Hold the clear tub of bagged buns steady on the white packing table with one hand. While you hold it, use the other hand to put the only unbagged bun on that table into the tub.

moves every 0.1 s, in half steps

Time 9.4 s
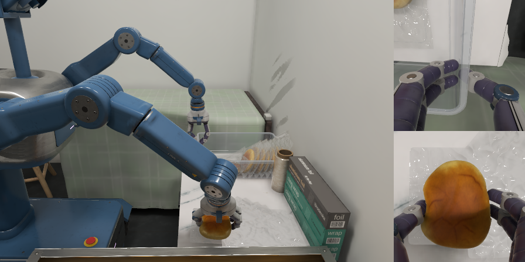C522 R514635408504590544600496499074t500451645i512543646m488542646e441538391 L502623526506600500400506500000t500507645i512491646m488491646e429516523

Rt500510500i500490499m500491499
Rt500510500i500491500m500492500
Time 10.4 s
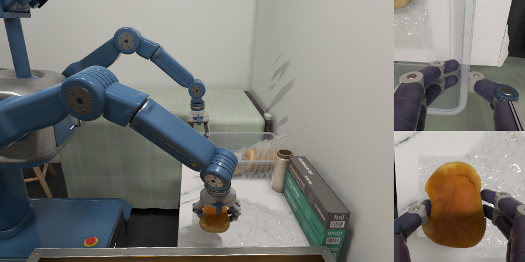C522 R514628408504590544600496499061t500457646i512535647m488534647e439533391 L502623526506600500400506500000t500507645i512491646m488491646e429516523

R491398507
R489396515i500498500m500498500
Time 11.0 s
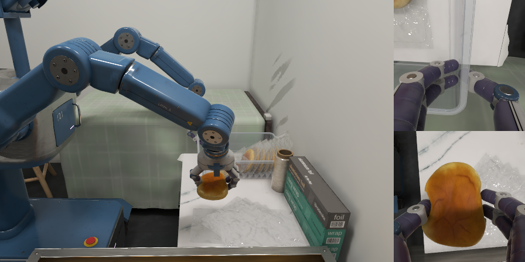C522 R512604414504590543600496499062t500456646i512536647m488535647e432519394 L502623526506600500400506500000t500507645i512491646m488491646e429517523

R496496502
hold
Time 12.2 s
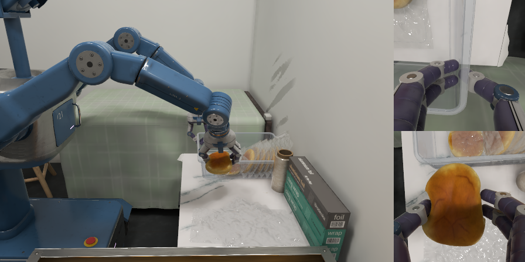C522 R520604451512587548599488497062t500456646i512536647m488535647e434521415 L502623525506600500400506500000t500507645i512491646m488491646e429516523

R514496610507502491500
R512494606507502493500
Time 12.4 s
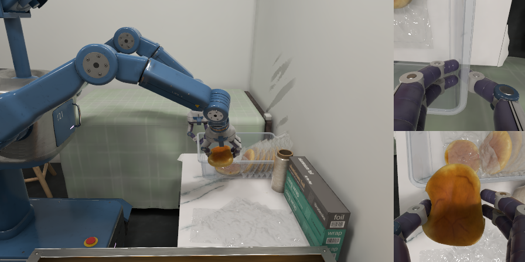C522 R522604461515586549599485496062t500456646i512535647m488535647e435523421 L502623526506600500400506500000t500507645i512491646m488491646e429516523

R514496606507502493500
R514504606507500493500
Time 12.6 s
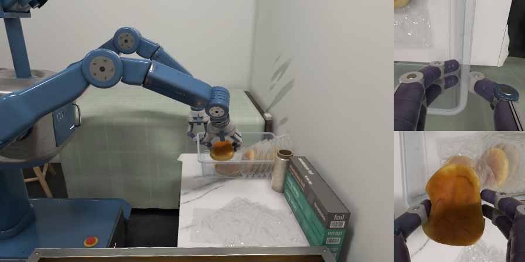C522 R523604470516585550599484495062t500456646i512535647m488535647e435526427 L502623526506600500400506500000t500507645i512491646m488491646e429516523

R511514601507500491500
R506540583507502493500
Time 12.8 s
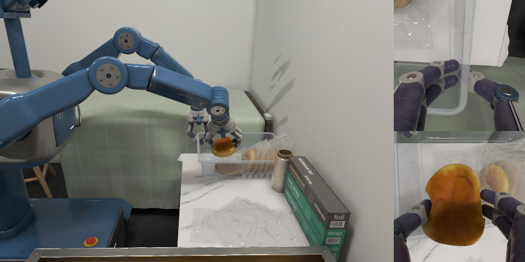C522 R526606483519583552598481495062t500456646i512535647m488535647e436532432 L502623526506600500400506500000t500507645i512491646m488491646e429516523

R505568559
R501582534
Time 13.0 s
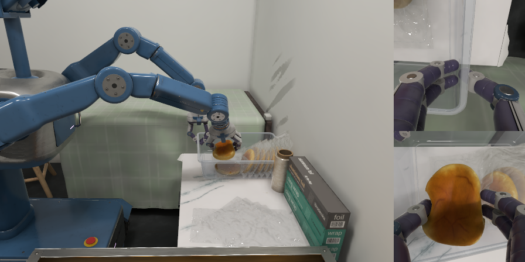C522 R527615489520583553598481494062t500456646i512535647m488535647e438539435 L502623526506600500400506500000t500507645i512491646m488491646e429516523

R497578514
R492560503
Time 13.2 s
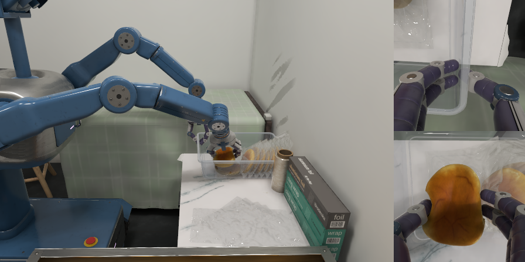C522 R527623490520583553598481494062t500456646i512535647m488535647e440545436 L502623526506600500400506500000t500507645i512491646m488491646e429516523

R490544499
R490522497 Lt500492497
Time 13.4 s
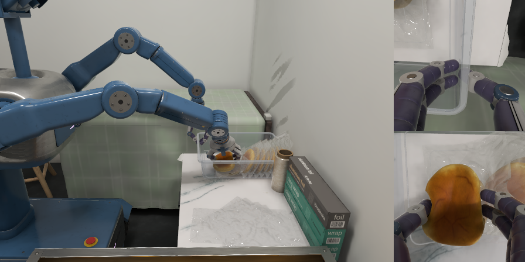C522 R528627490520582553598480494062t500456646i512535647m488535647e441549436 L502623526506600500400506500000t500507645i512491646m488491646e429516523

hold
R488498497
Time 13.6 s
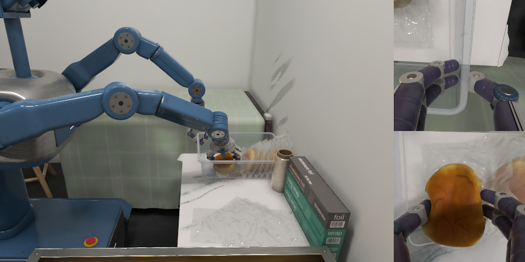C522 R528627490520582553598480494062t500456646i512535647m488535647e441550436 L502623526506600500400506500000t500508645i512491646m488491646e429516523

hold
hold
Rt500500499i500501500m500501500
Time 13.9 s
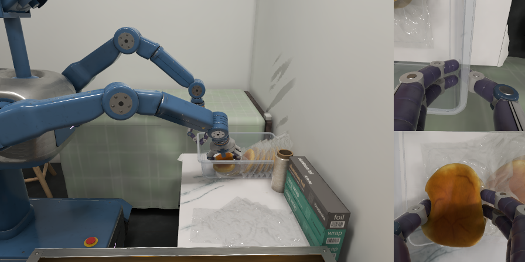C522 R528628490520582553598480494062t500456646i512535647m488535647e441550436 L502623526506600500400506500000t500508645i512491646m488491646e429517523

Rt500495500i500510500m500510500
Rt500490500i500517500m500517500
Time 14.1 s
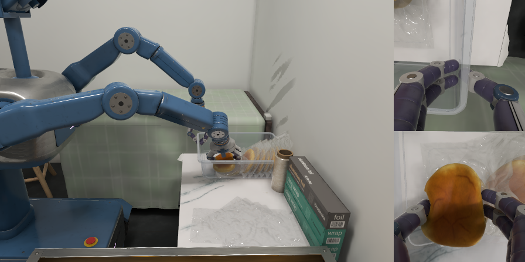C522 R528627490520582553598480494067t500454645i512538647m488538647e441550436 L502623526506600500400506500000t500508645i512491646m488491646e429517523

Rt500491500i500517499m500517499
Rt500493499m500512499
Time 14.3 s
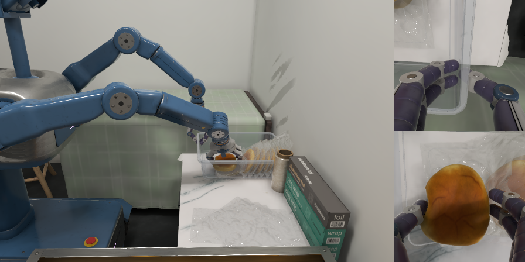C522 R528627490520582553598480494081t500449646i512547647m488546647e441550436 L502623526506600500400506500000t500508645i512491646m488491646e429517523

Rt500497500
Ri500502500m500502500
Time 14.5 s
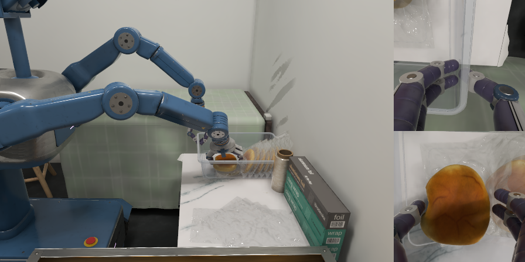C522 R528627490520582553598480494093t500444645i512554646m488554646e441550436 L502623526506600500400506500000t500508645i512491646m488491646e429517523

hold
hold
Rt500499500i500501500m500501500
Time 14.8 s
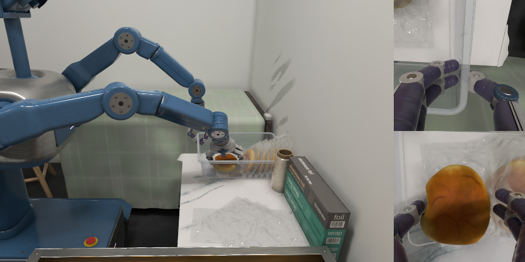C522 R528627490520582553598480494093t500444646i512555646m488555647e441550436 L502623526506600500400506500000t500508645i512491646m488491646e429517523

R486482497t500492500i500508500m500508500
R486460495 Lt500493497m500506498
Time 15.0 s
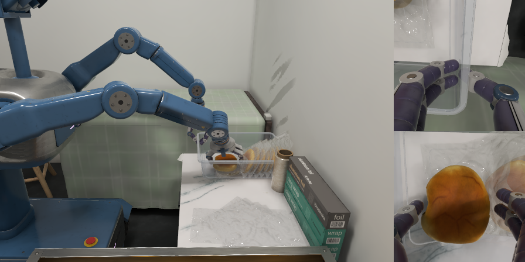C522 R528626490520582553598480493101t500440646i512559647m488558647e441549436 L502623526506600500400506500000t500508645i512491646m488491646e429517523

R487432491i500506500 Lt500497499i500504499m500503499
R485410487 Lt500501500i500499500m500499500
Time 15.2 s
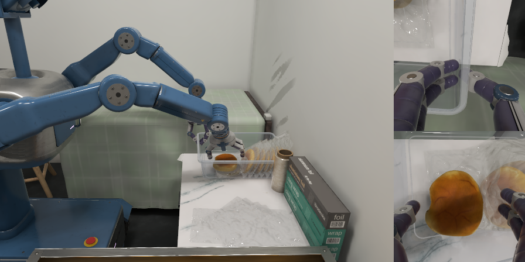C522 R527618489520582553598480493108t500437646i512562647m488562647e440544436 L502623526506600500400506500000t500508645i512491646m488491646e429516523

R485402470 Lt500503500i500497500m500497500
R484406454 Lt500504500i500495500m500495500
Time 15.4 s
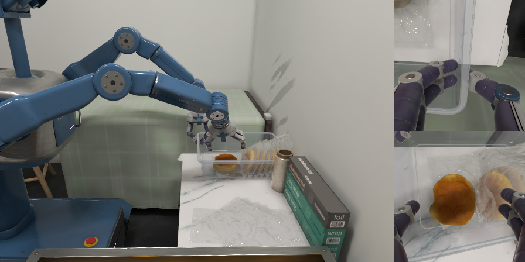C522 R527608485521582553598480493109t500436646i512562647m488562647e437537435 L502623526505600500400505500004t500510645i512489646m488489646e429517523

R486424434 Lt500514500i500487500m500487500
R486440418 Lt500520500i500482500m500483500
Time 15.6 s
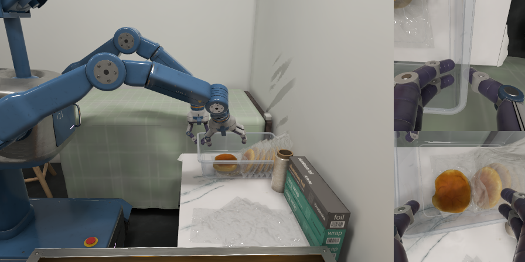C522 R526602480521582553598480493109t500436646i512562647m488562647e435529432 L502623526505600500400505500011t500514645i512486646m488486646e429517523

R487460422
R490472437500500500500 L498496500t500509500i500491500m500491500
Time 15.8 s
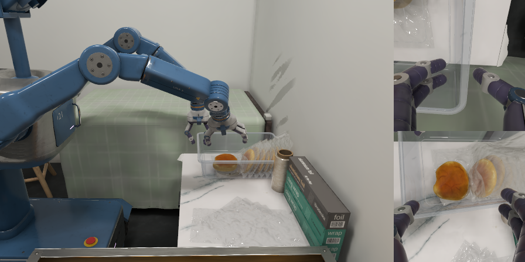C522 R525597470521582553598480493109t500436646i512562647m488562647e434524427 L502623525505600500400505500038t500528645i512473646m488474646e429517523

R492484461 L494466501t500503500
L492420501i500499500
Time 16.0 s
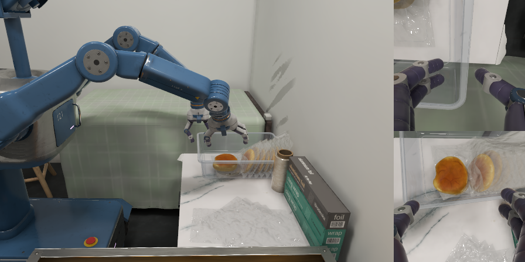C522 R525597467521582553598480493109t500436646i512562647m488562647e433522425 L502621526505600500400505500041t500530645i512471647m488472646e428515523

L488388499
L488382499
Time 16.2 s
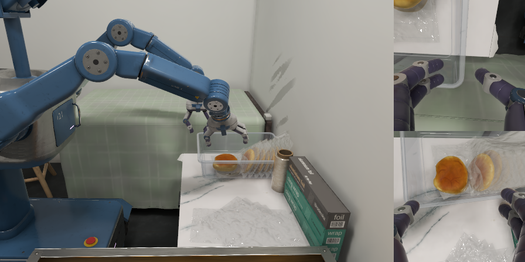C522 R525596467521582553598480493109t500436646i512562647m488562647e433522425 L501609526506600500400506500042t500530645i512471647m488471646e424510523

L490418499
L494460501
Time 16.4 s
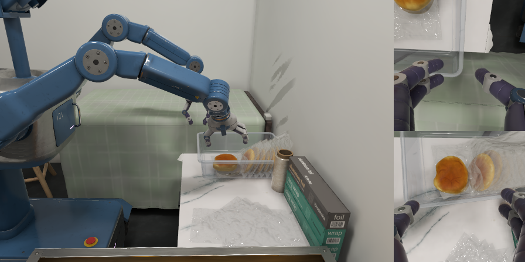C522 R525596467521582553598480493109t500436646i512562647m488562647e433522425 L500599525506600500400506500042t500530645i512471647m488471646e420506523

hold
L498500500
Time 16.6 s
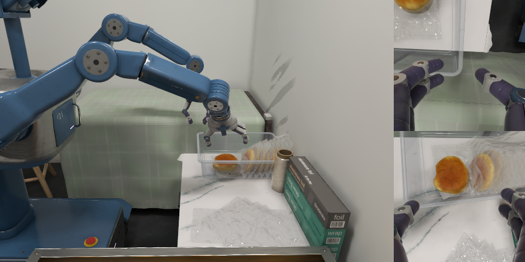C522 R525596467521582553598480493109t500436646i512562647m488562647e433522425 L500599526505600500400505500042t500530645i512471647m488471646e420506523

hold
R494496499
hold
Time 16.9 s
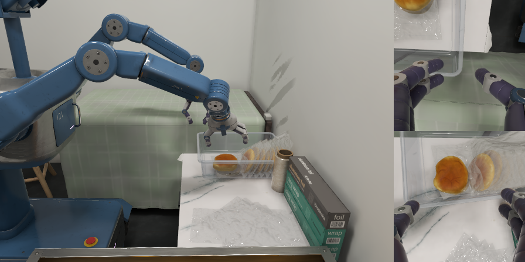C522 R525596467521582553598480493109t500436646i512562647m488562647e433522425 L500599525505600500400505500042t500530645i512471647m488471646e420506523

hold
R494496499
hold
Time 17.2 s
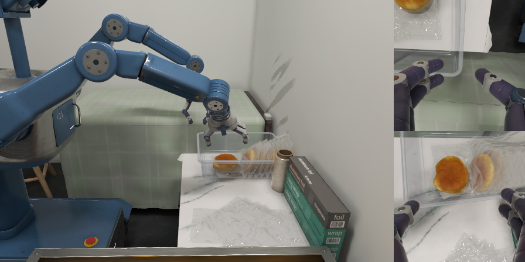C522 R525596467521582553598480493109t500436646i512562647m488562647e433522425 L500599525505600500400505500042t500530645i512471647m488471646e420506523

hold
hold
hold
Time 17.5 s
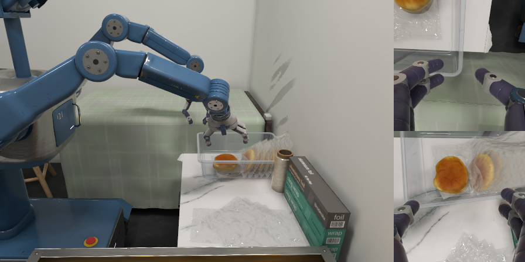C522 R525596467521582553598480493109t500436646i512562647m488562647e433522425 L500599525505600500400505500042t500530645i512471647m488471646e420506523

hold
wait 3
R496498500
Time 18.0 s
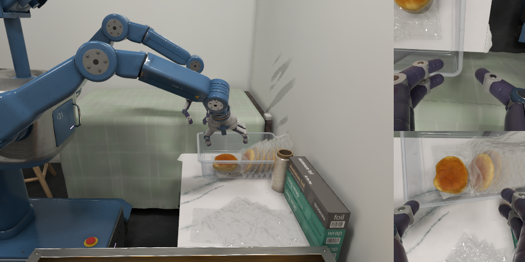C522 R525596467521582553598480493109t500436646i512562647m488562647e433522425 L500599525505600500400505500042t500530645i512471647m488471646e420506523

hold
hold
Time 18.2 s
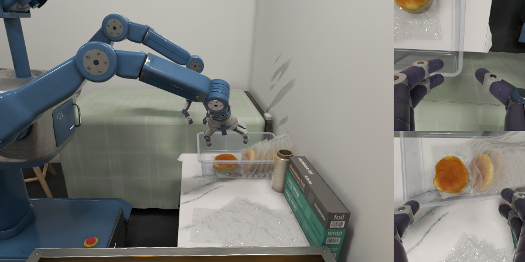C522 R525596467521582553598480493109t500436646i512562647m488562647e433522425 L500599525505600500400505500042t500530645i512471647m488471646e420506523

hold
hold
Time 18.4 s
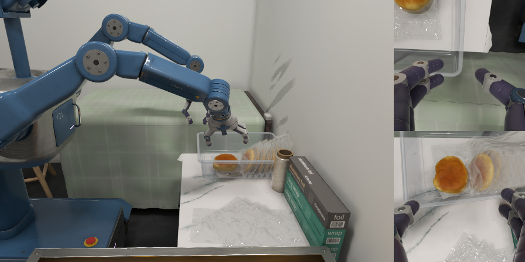C522 R525596467521582553598480493109t500436646i512562647m488562647e433522425 L500599525505600500400505500042t500530645i512471647m488471646e420506523

hold
hold
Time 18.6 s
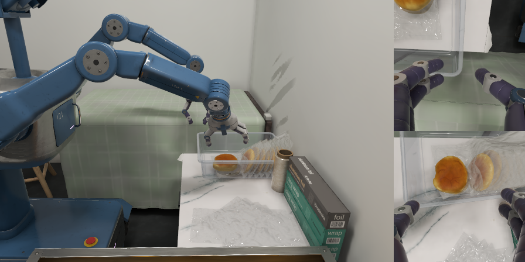C522 R525596467521582553598480493109t500436646i512562647m488562647e433522425 L500599525505600500400505500042t500530645i512471647m488471646e420506523

done
